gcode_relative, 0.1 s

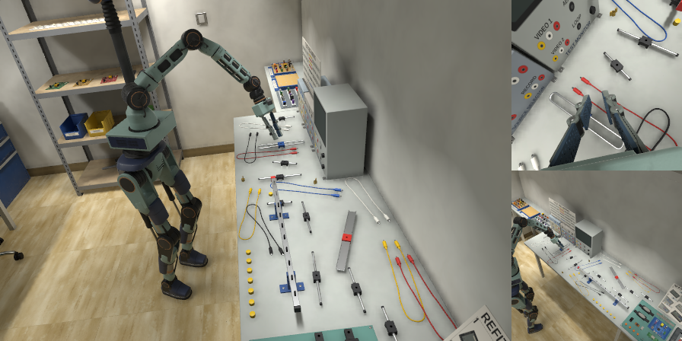R 596 274 109, 44 -20 -88, -41 -91 0, 26. Base. Camera 1070 -1331 994, -30 78 -55, 95 29 -10

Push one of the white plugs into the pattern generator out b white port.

G91 G1 X0.1 Y0.2 Z-7.5 A-0.2 B0.0 C-0.4 S26.0
